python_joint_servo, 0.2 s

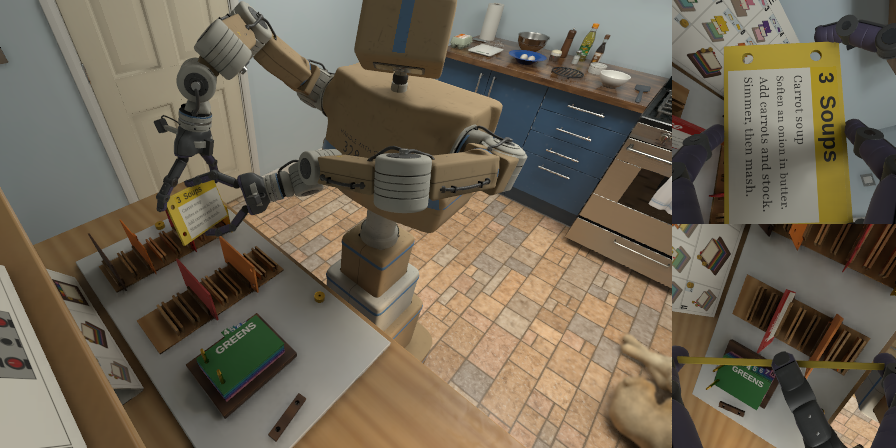R joints 133 2 -118 64 -80 34 -56, 507 -162 314, 27 -5 -96, -89 -40 -23, 126, tips 0 -85 139, 0 83 141. L joints 105 -6 -107 97 -29 -58 -64, 502 -139 282, 82 -53 -21, -5 -44 90, 98, tips 0 58 146, 0 -56 147. Torso joints 550. Base. Camera 743 479 786, -55 -50 -67, -70 72 4
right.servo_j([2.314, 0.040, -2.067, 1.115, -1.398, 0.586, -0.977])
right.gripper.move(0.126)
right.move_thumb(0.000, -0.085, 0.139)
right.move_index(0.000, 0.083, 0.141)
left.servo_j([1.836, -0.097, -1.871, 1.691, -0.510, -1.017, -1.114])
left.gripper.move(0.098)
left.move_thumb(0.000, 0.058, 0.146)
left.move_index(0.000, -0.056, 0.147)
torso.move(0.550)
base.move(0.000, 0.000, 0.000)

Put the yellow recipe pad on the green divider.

right.servo_j([2.322, 0.041, -2.079, 1.122, -1.387, 0.596, -0.971])
right.move_thumb(0.000, -0.088, 0.137)
right.move_index(0.000, 0.085, 0.139)
left.gripper.move(0.083)
left.move_thumb(0.000, 0.054, 0.147)
left.move_index(0.000, -0.047, 0.148)
